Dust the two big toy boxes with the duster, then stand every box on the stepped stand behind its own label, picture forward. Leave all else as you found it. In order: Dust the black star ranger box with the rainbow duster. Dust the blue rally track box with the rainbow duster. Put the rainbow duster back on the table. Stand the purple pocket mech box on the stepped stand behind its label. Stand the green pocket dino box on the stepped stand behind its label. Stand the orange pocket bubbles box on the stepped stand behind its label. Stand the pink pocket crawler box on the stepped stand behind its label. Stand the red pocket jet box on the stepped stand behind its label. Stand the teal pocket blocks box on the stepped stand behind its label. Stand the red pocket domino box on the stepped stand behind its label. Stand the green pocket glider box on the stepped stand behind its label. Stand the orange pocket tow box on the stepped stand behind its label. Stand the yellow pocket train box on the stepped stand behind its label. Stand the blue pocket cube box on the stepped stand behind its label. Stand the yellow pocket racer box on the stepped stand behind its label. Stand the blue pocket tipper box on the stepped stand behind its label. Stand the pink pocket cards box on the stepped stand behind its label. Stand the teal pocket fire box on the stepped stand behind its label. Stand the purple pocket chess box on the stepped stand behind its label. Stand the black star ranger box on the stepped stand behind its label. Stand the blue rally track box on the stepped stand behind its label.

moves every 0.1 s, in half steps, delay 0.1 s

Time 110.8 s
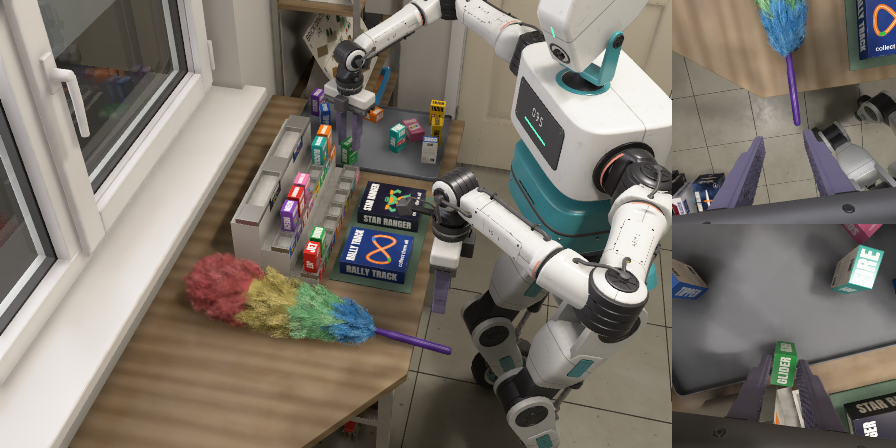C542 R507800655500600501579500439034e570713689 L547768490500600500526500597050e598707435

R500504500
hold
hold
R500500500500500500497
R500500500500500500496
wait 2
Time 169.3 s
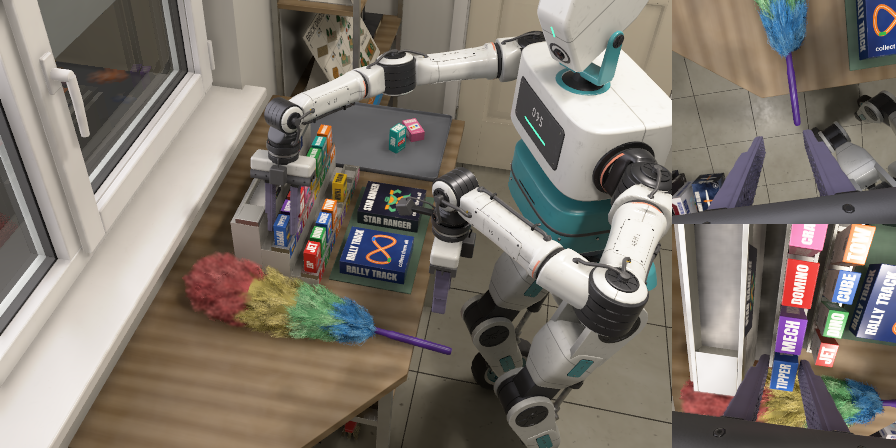C542 R468782554495598480597500475038e531720613 L547768490500600500526500597050e598707435

R507436511500496500500
R515442525500494500500
R531462553497492501500
R548486580497490501500
R560504599498488499500
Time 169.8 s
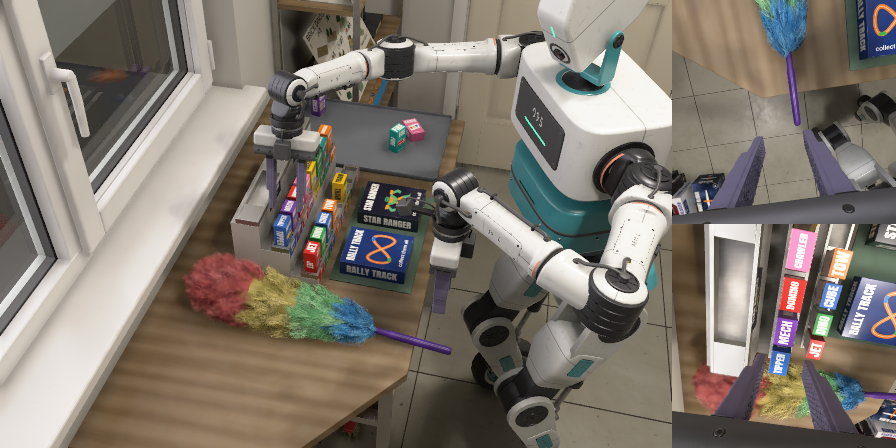C542 R471768558495598480598501478048e530715624 L547768490500600500526500597050e598707435

R566510605497488498500
R569510607497488498500
R568512608497488498500
R569512607495488497500
R567512606495488497500
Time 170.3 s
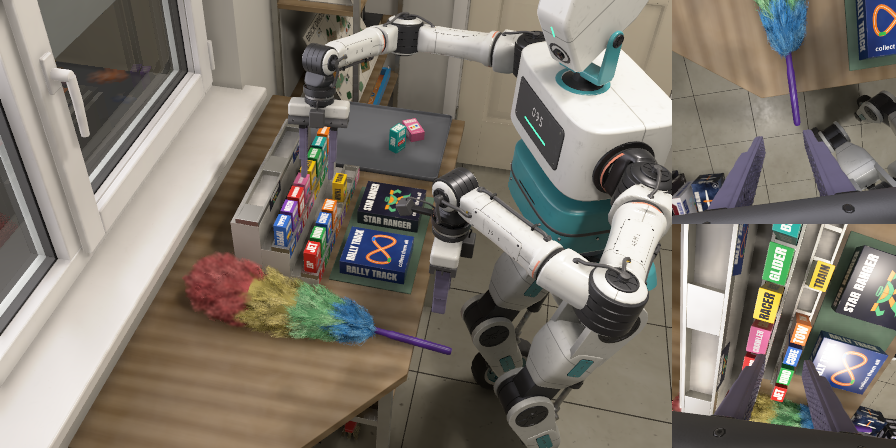C542 R489769588496597476599501489048e540720659 L547768490500600500526500597050e598707435

R566512607495486497500
R569512607493486496500
R567512606493488496500
R567512606492488498500
R567510606490488497500
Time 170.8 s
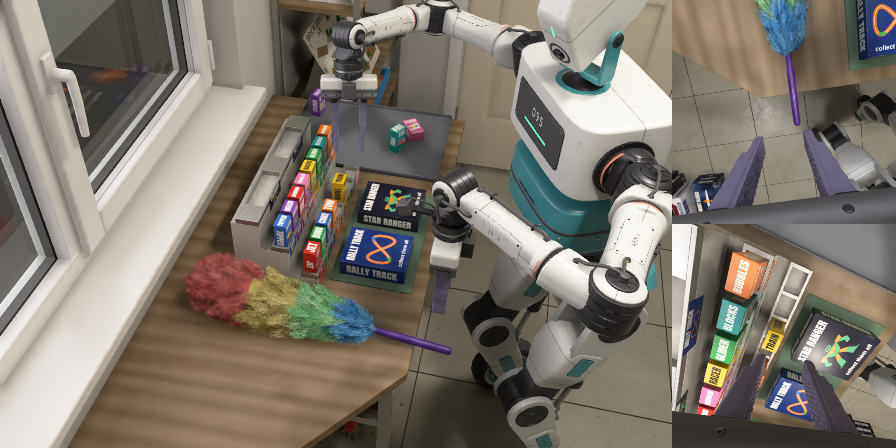C542 R505772614500596470600500500048e564720685 L547768490500600500526500597050e598707435

R567510606489488496500
R566510605489488496500
R566510605490488497500
R567508606488488497500
R568508604488488497500e575478510
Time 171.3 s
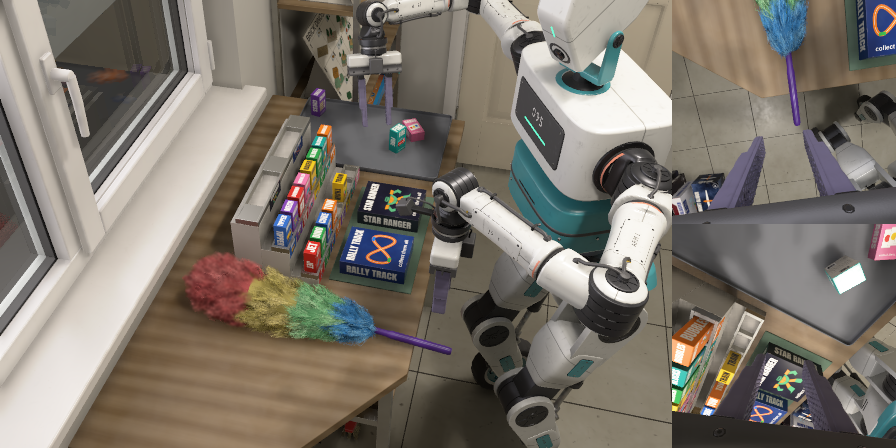C542 R525775646506592461599498512048e592713698 L547768490500600500526500597050e598707435

R567510603488488497500
R566508605486488496500
R567510603486488496500
R564514599486488496500
R552528577488488497500
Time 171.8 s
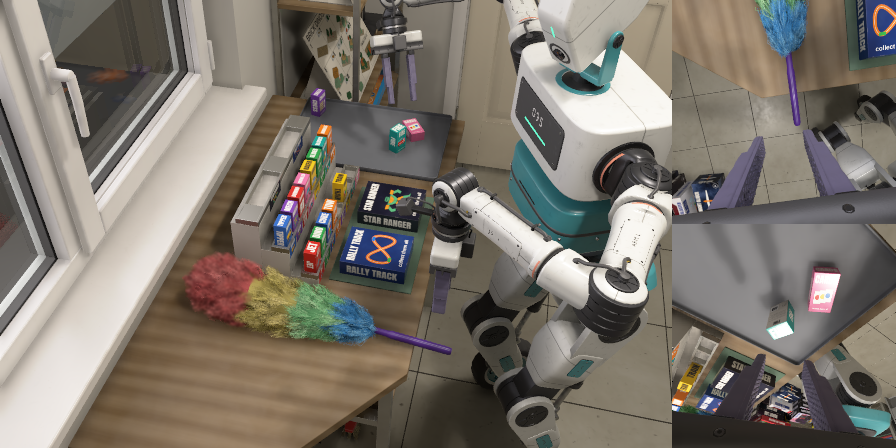C542 R544777675513585449597499523048e608707699 L547768490500600500526500597050e598707435

R535544551489490498500
R518552525494492499500
R505548508498496499500
R500530500500498500500
hold
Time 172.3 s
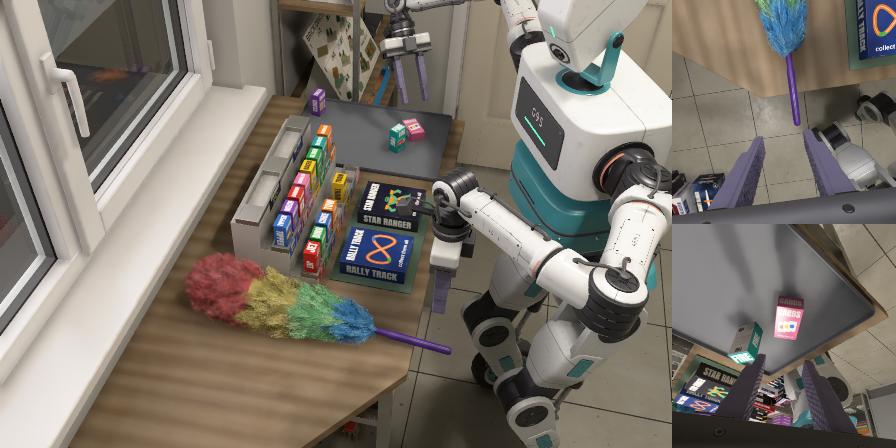C542 R552788687518580443595500530048e605709699 L547768490500600500526500597050e598707435

hold
hold
R498518499
R498536499
R500548500
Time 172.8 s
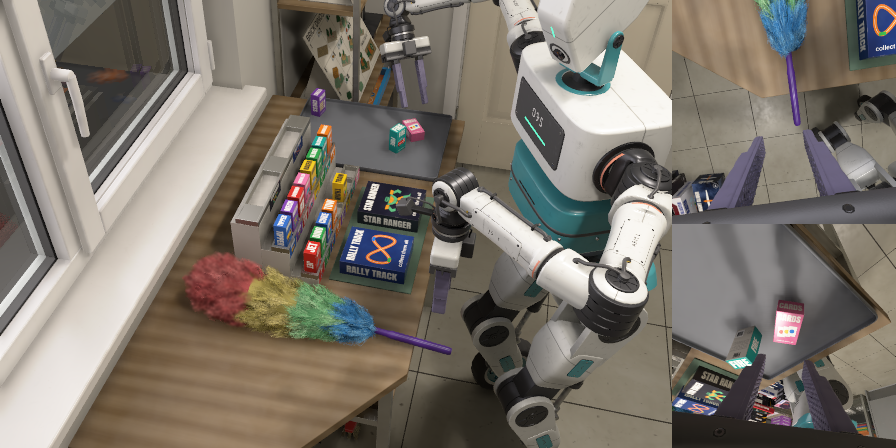C542 R552791687518580443595500530048e604709699 L547768490500600500526500597050e598707435

R500554500
R500556500
R500554500
R500546500
R500536500
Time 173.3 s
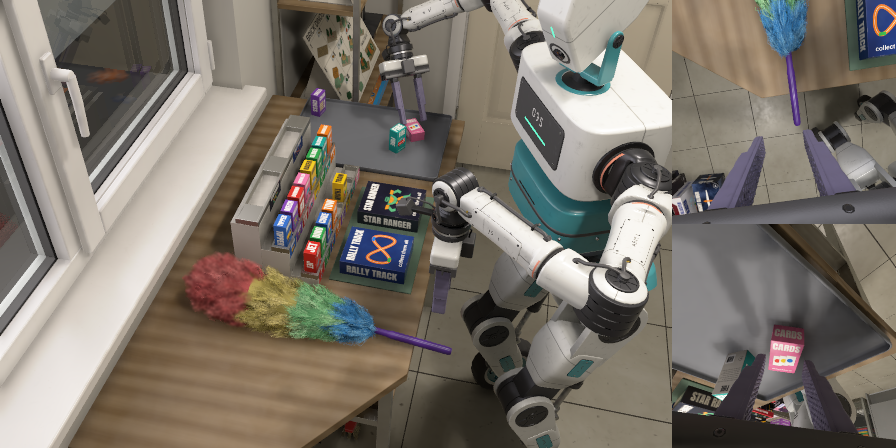C542 R552805687518580442595500530048e598712699 L547768490500600500526500597050e598707435

R500520500
hold
hold
hold
R500500500500500500497
R500500500500500500496
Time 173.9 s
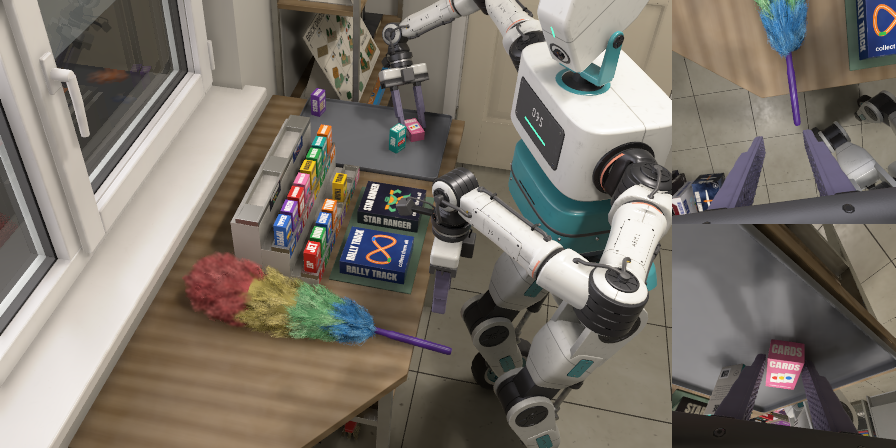C542 R552810687518580443595500530048e595714698 L547768490500600500526500597050e598707435

hold
hold
R500500500500500500497
hold
R500500500500500500497
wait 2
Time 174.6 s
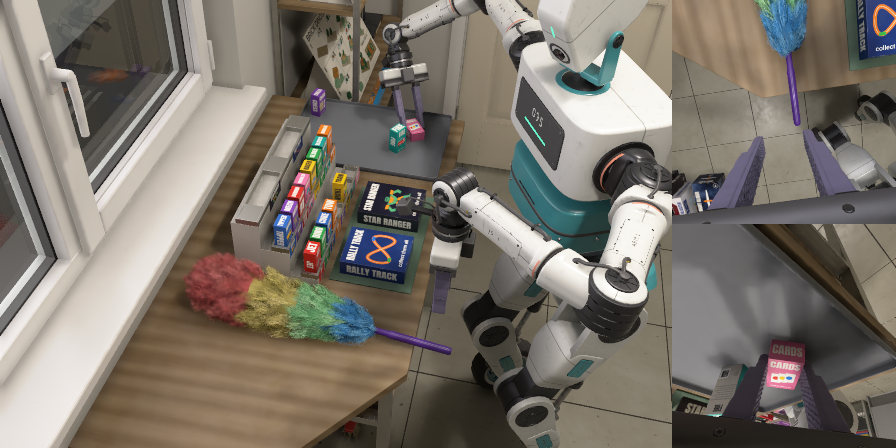C542 R552810687518580443595500530040e595714698 L547768490500600500526500597050e598707435

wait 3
R500476500
R500450500
R500424500e539486505
R500410500
R500422500
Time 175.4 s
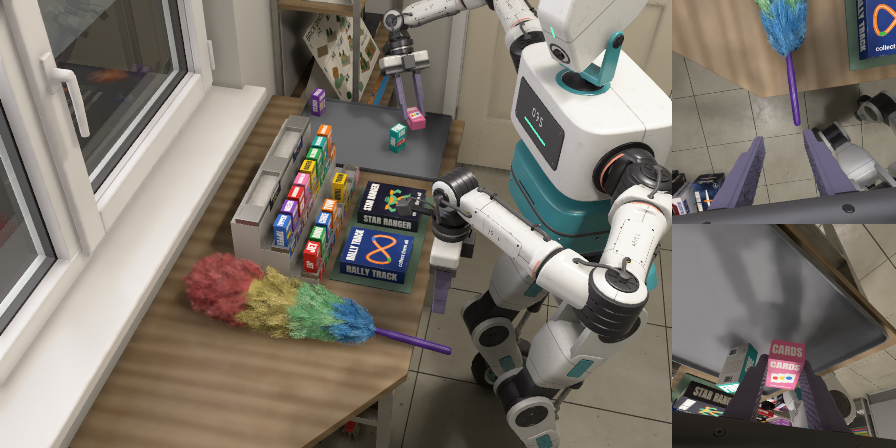C542 R552798687518580443595500530039e601711699 L547768490500600500526500597050e598707435

R500446500
R498472499
hold
hold
hold
R496482500512498507500
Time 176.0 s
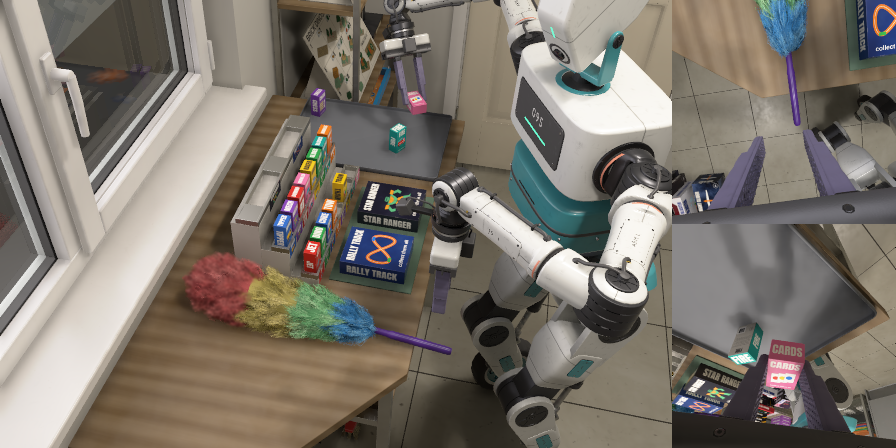C542 R552787687518580443595500530039e606709699 L547768490500600500526500597050e598707435

R487464499526496518500
R466470487538496525500
R441486470546494528500
R422498458551492528500
R413504450553490532500e476506502
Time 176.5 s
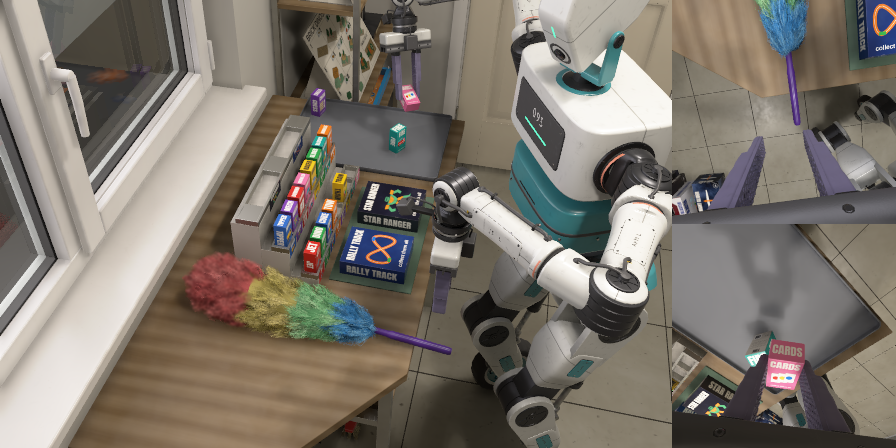C542 R547782685507593463594506534039e614705698 L548768490500600500526500597050e598707435

R411504447554490530500e453514505
R410502448554492530500e422528502
R412504452555492528500
R415504456555492528500
R425514462556492527500
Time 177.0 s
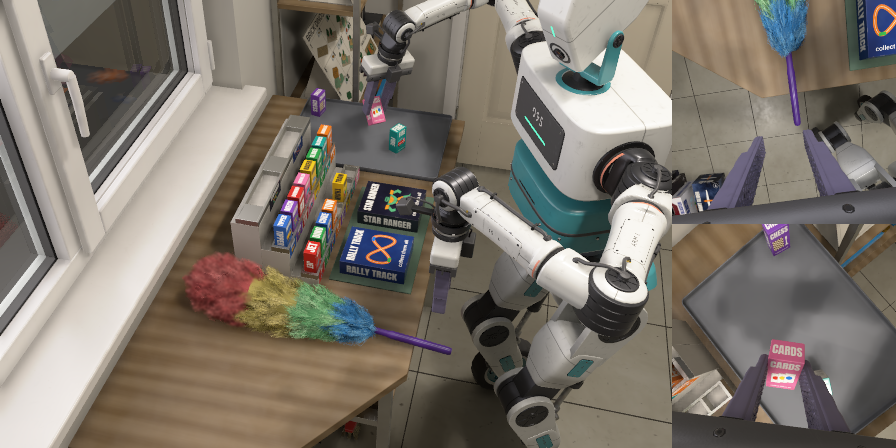C542 R521783670479596518587510548039e598710698 L547768490500600500526500597050e598707435

R436526471559492526500
R454544484559494526500
R471556494554496523500
R487554499536496514500
R496546502519498507500
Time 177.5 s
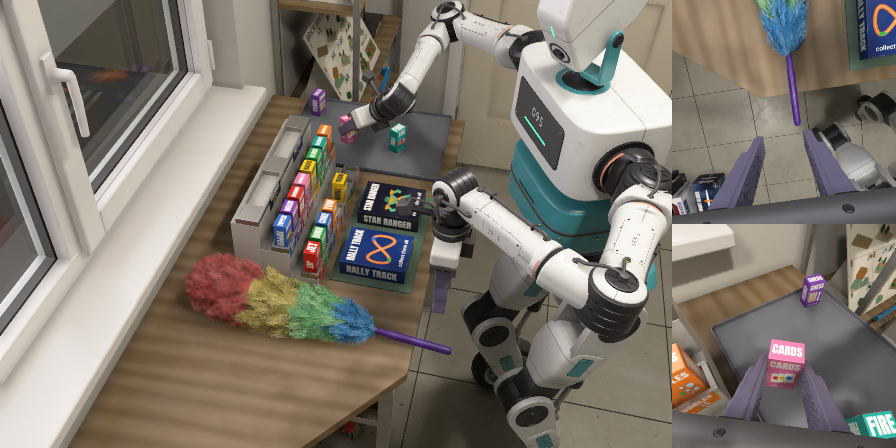C542 R506792663457567560582502557039e569730687 L547768490500600500526500597050e598707435

R500526504
hold
R500500500
hold
R500502500
R500514500
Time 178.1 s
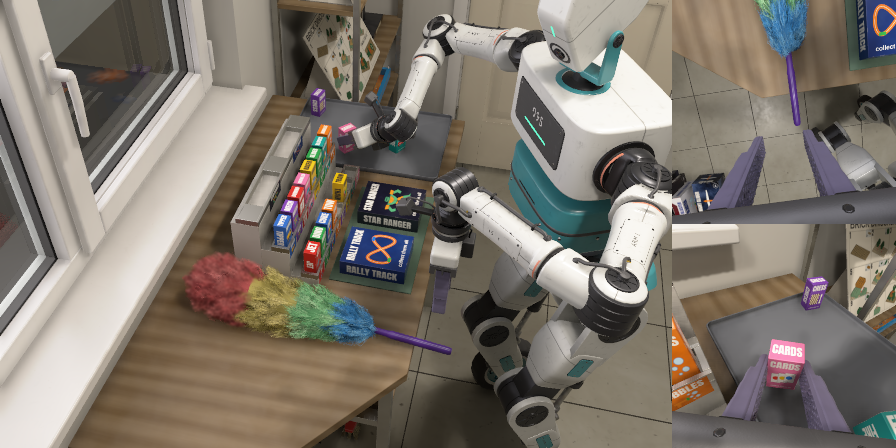C542 R505799663454560565582500558039e566735684 L547768490500600500526500597050e598707435

R502528501
R501528503
R500522500500498500500
hold
R500502500
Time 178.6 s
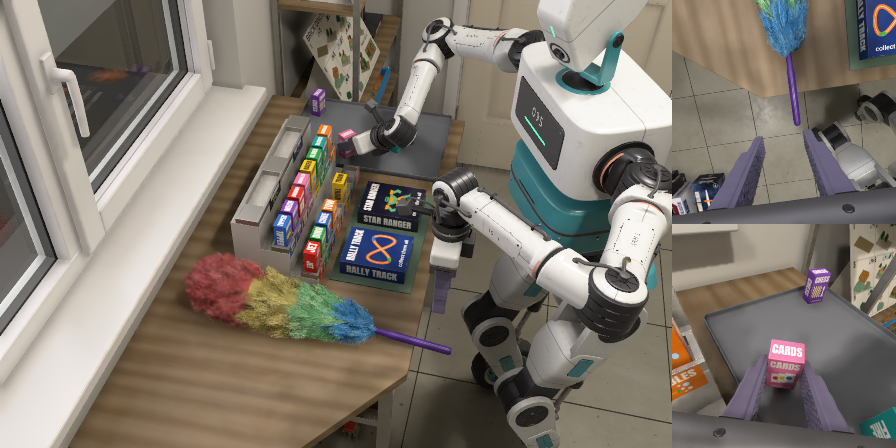C542 R505804663454560565581500558039e566737683 L547768490500600500526500597050e598707435

hold
hold
R499500502500500500511
hold
hold
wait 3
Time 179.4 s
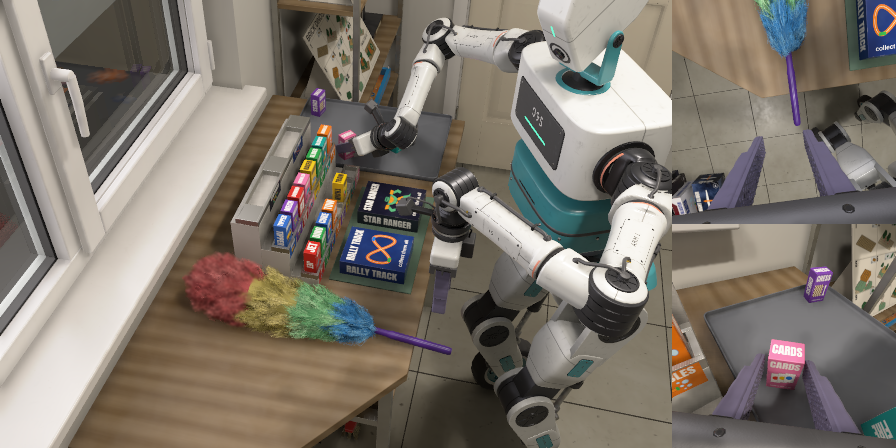C542 R505805663454560565581500558050e566737683 L547768490500600500526500597050e598707435

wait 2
R510482487497502501500
R517460475491508504500
R518442474472520509500
R515434479455534513500
R511434486447546515500
